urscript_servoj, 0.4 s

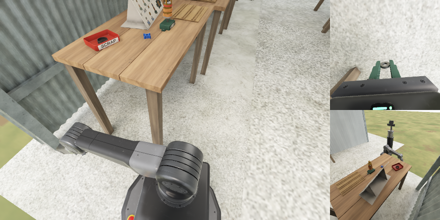R joints -81 109 20 -2 48 25, 234 664 209, 3 5 -100, -84 54 0, 25. Torso joints 213. Base. Head 11 51. Camera -96 18 1248, 62 12 -78, 20 -98 0
servoj([-1.4166, 1.9037, 0.3552, -0.0305, 0.8310, 0.4376])
rq_move(197)
set_torso([0.213])
set_base([0.000, 0.000, 0.0000])
set_head([0.2004, 0.8914])

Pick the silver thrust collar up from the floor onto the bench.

servoj([-1.4174, 1.9230, 0.3297, -0.0305, 0.8377, 0.4383])
rq_move(254)
set_torso([0.254])
set_base([0.000, 0.000, -0.0001])
